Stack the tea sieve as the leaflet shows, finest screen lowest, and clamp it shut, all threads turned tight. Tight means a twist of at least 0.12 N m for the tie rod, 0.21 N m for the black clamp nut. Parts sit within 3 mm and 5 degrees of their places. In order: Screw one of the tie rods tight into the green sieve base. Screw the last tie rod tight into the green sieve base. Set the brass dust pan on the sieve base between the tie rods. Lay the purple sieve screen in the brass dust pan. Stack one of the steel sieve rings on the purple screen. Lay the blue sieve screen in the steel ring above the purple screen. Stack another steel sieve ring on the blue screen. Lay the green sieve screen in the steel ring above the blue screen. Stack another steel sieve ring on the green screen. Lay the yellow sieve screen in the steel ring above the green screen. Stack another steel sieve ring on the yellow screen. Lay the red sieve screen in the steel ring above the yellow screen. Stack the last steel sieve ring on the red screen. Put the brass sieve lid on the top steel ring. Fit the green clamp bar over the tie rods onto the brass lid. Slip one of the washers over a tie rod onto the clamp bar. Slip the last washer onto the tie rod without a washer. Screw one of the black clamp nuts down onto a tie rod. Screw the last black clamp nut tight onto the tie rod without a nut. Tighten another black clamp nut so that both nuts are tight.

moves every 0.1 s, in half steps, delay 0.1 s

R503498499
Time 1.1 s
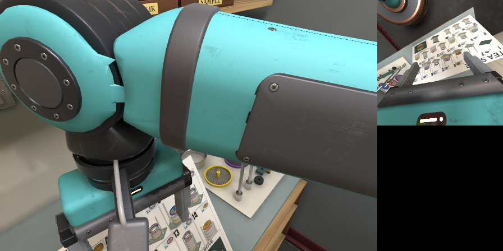C534 R481566287500600500416500446110

E490497
E466489
E432478
E398468
E376461
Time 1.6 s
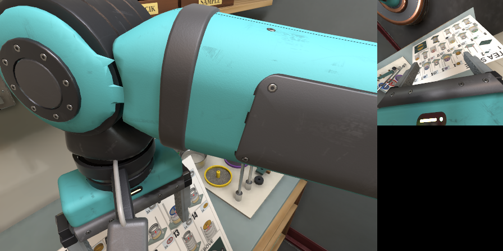C534 R481566287500600500416500446110

E370459
E383463
E412472
hold
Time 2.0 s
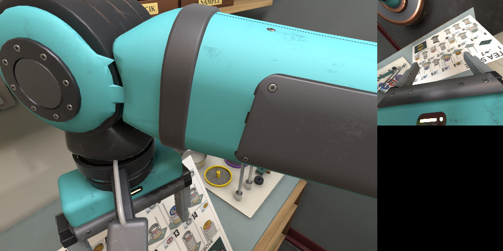C534 R481566287500600500416500446110

hold
hold
hold
hold
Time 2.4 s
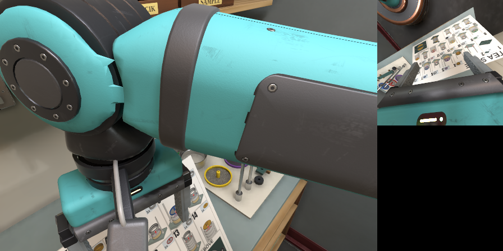C534 R481566287500600500416500446110

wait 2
E504503
E520513
E548531
E581552
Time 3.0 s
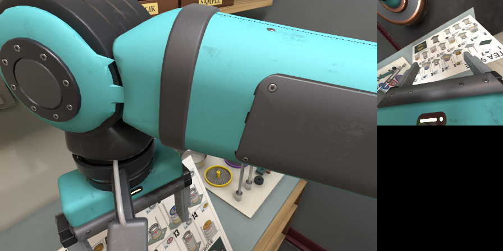C534 R481566287500600500416500446110

E613573
E638589
E654600
E661604
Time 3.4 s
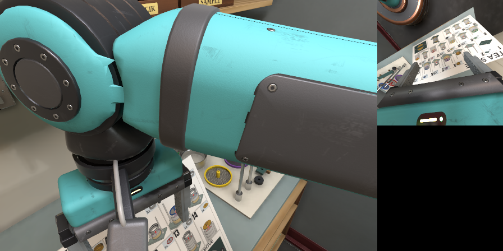C534 R481566287500600500416500446110

E657602
E643593
E620578
E589558
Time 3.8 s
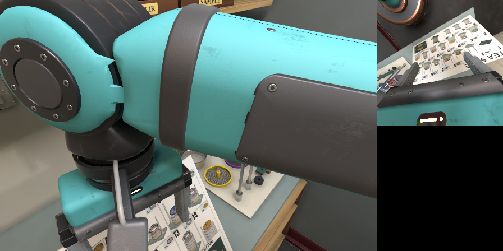C534 R481566287500600500416500446110

E554535
hold
hold
hold
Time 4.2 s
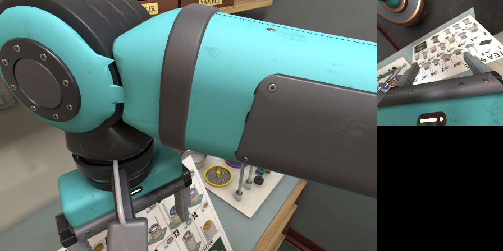C534 R481566287500600500416500446110

hold
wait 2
B501499500
B507494500
B517484500
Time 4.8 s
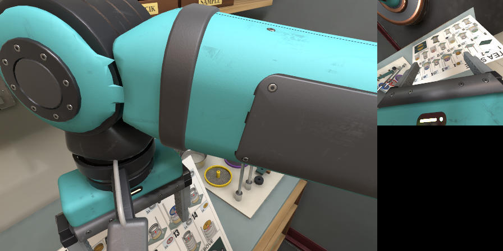C534 R481566287500600500416500446110

B525477500
B525476500
B517484500
R503496492
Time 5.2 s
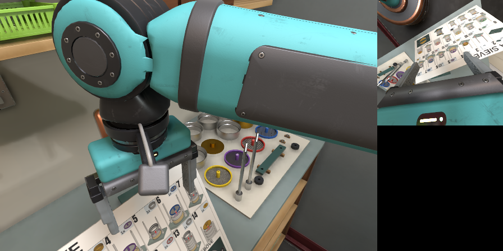C534 R483566301500600500416500446110

hold
hold
hold
hold
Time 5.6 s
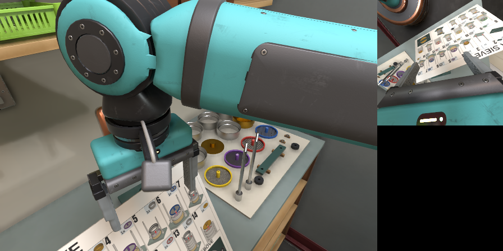C534 R483566300500600500416500446110

hold
hold
R510498506500490500460
R516502515500480500460
R526504529500462500460
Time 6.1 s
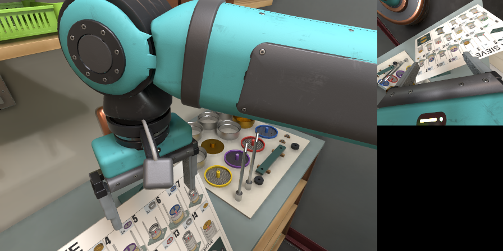C534 R484566301500600500417500444098

R536508540500446500460
R548510556500428500465
R559512566500412500500
R566514578501400502500
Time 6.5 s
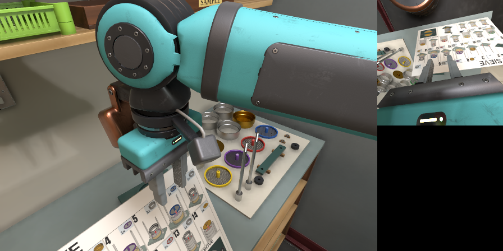C534 R490568309501600500440500420034

R569516582501392502500
R572516584501388502500
R574518584500386500500
R574518586500386500500
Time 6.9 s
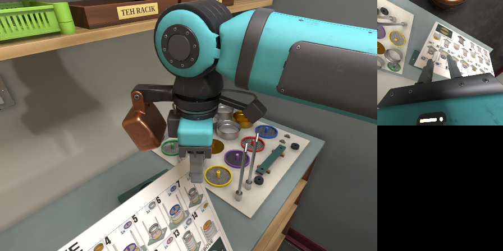C534 R501571323500600500500500400034

R573518586502386500500
R573516587502386500500
R572518585503386499500
R572518587501386498500
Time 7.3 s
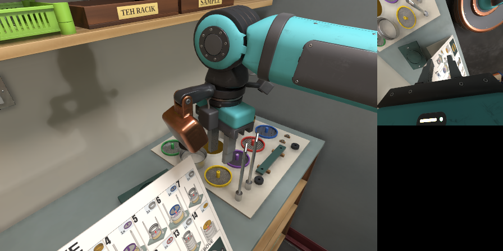C534 R513574338499600500563500422034

R571518585501386499500
R568516581502392499500
R563516576502398499500
R555514567502412499500
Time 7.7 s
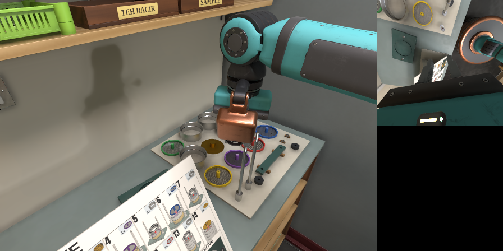C534 R525578352499600499597501477034

R545512556502428500500
R535508539502448498500
R524504526502464498500
R514500512502480498500
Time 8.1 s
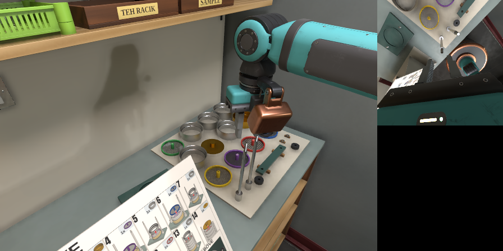C534 R533580361499600500598501518034

hold
R502498500500498500500
hold
hold
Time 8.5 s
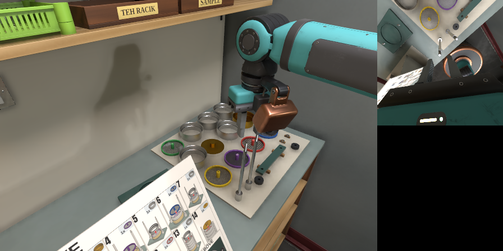C534 R534580363500600500597500524034

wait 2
R503496497
hold
R503496497
hold
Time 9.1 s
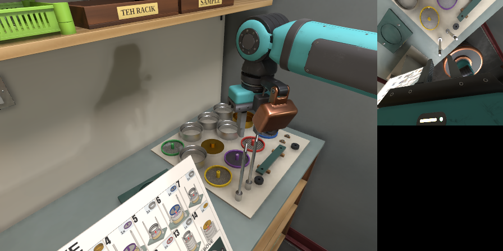C534 R534580363500600500597500524034

hold
R500514498
R500532498
R500556500
R500570500
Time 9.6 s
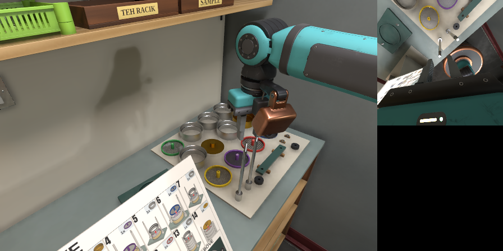C534 R534583363500600500597500524034

R500576500
R502574499
R502568499
R502562499
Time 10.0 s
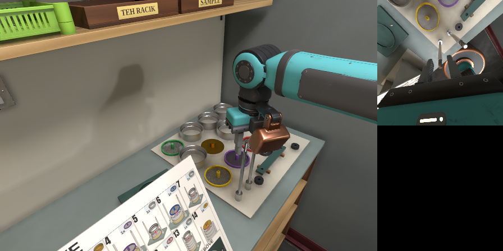C534 R533596363500600500597500524034

R500554498
R500544498
R500528500
hold
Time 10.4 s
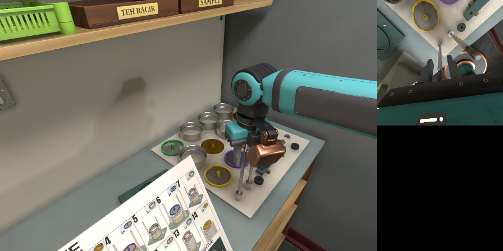C534 R533606363500600500597500524034

hold
R500498498502500500466
hold
hold
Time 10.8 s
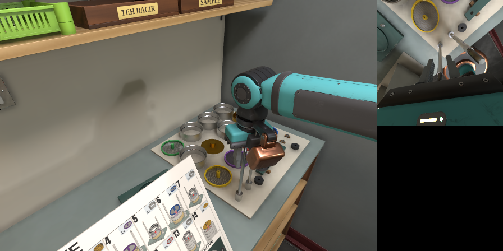C534 R533607363500600500597500524020

hold
hold
hold
R502482499500500500500
R502468499
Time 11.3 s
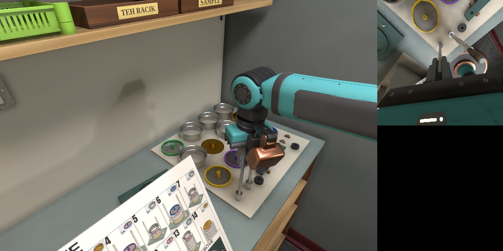C534 R533607363500600500597500524010

R498454500
R491452502500498500500
R471462509500494500500
R450474518500488500500
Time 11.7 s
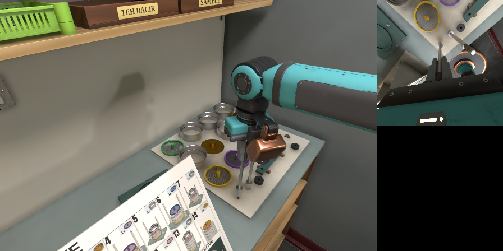C534 R532600363500600500597500525010

R423482527500484500500
R399482534500478500500
R376478535500476500500
R360480530498472499500
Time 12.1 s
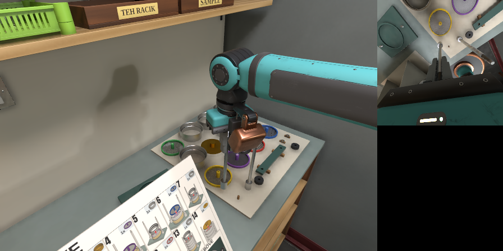C534 R519597368500600500594500535010

R351484519498472499500
R348488503500472500500
R347492485501474503500
R350498466501476503500
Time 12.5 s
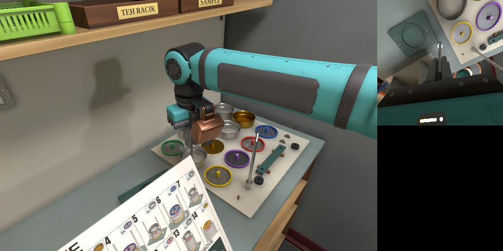C534 R493595371501600500587499549010

R352504451501476503500
R357508441501478503500
R366508436501480503500
R379508437499482502500
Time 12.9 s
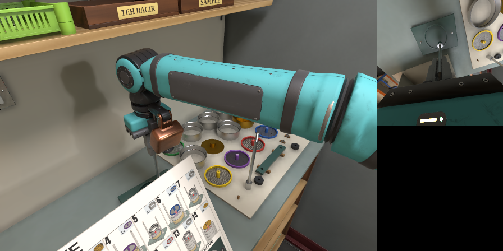C534 R468596363501600500579499561010

R396506441500484500500
R413506448500486500500
R435504459502488501500
R455500472500492503500
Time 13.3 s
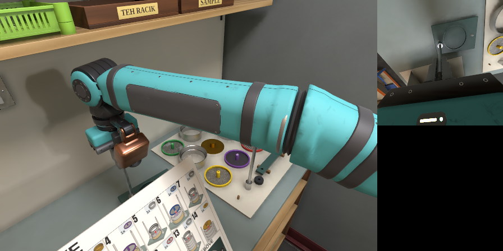C534 R449598354501600501573499568010

R477498484
R493496493499498501500
R500496497
hold
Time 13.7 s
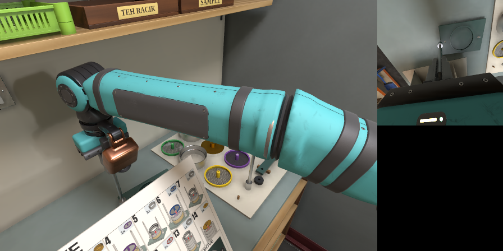C534 R445598351500600500571500570010

hold
hold
hold
R504496501
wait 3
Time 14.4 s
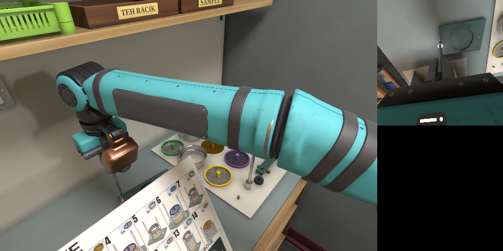C534 R445598351500600500571500570010

hold
R511496506
R518498513
R526500520
R526500523
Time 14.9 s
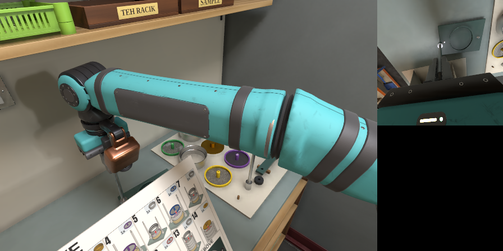C534 R446598352500600500571500570010

R520504517
R513506510
R507506501
hold
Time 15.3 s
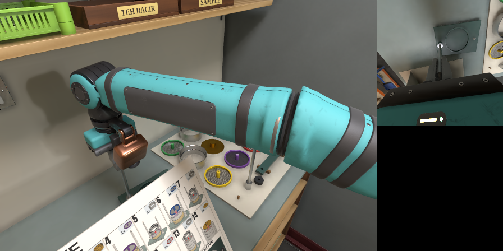C534 R449600355500600500571500570010

hold
hold
R503498500
R501498501
R501500501
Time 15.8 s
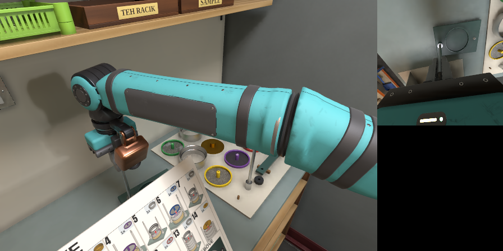C534 R449600355500600500571500570010

hold
R503502500
R504502499
R504506499
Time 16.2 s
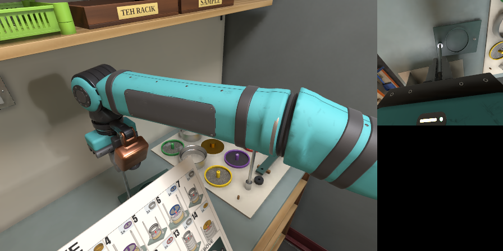C534 R449601356500600500571500570010

R501506499
R501508499
R501506499
hold
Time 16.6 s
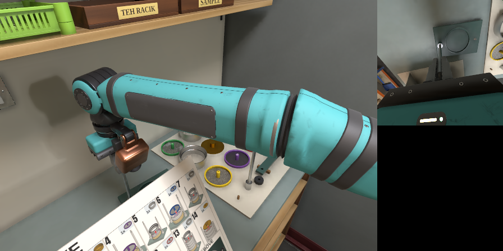C534 R449603355500600500571500570010

R503500500
hold
hold
R503500500500528500500
R503500500500560500500
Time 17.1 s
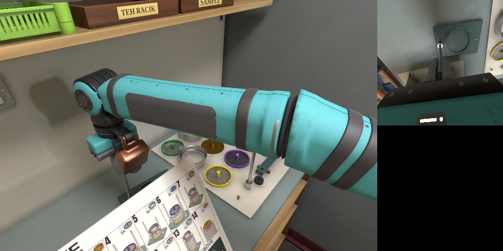C534 R449603355500600500571500570010

R503500500500596500500
R502500501500620500500
R502500501500634500500
R502500501500638500500
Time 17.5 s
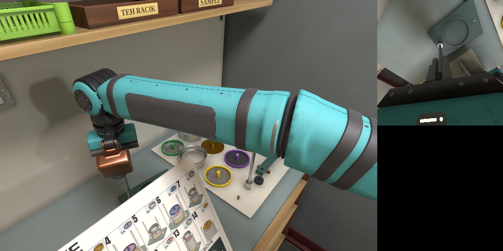C534 R449603355500600500598500521010

R502500500500640500500
R502500502500640500500
R502500501500640500500
R503500501501640502500
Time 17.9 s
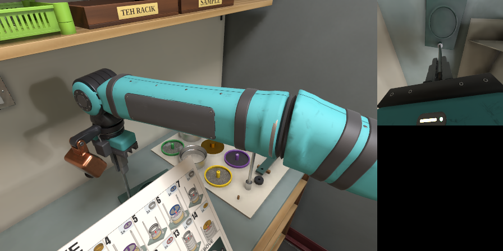C534 R449603355500600500582500443010

R504500502501640502500
R504500501502642501500
R504500502500642500500
R504500501500640500500
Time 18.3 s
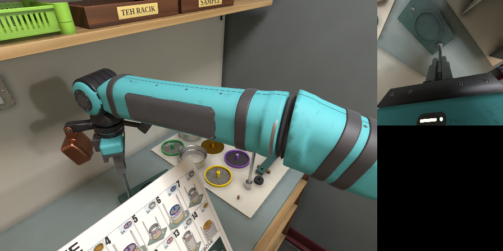C534 R449603355500600500513500401010

R504500500502640500500
R504500499502640500500
R504500500502640499500
R504500499500640500500
